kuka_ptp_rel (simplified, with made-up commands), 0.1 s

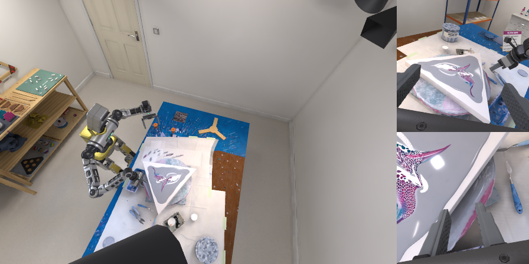R joints 66 51 -50 105 -121 94 44, 533 -268 975, 47 -2 -88, -5 -100 0, 34. L joints 61 50 -13 119 -89 73 5, 449 161 1219, 59 -75 -29, -79 -62 0, 110. Torso joints 366. Base. Camera 986 -613 2489, -9 55 -83, 96 27 7

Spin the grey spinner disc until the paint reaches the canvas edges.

R: PTP_REL {A1 1.00, A2 -3.81, A3 -1.54, A4 -0.55, A5 -1.98, A6 1.51, A7 2.70}
R: GRIP(27.3)
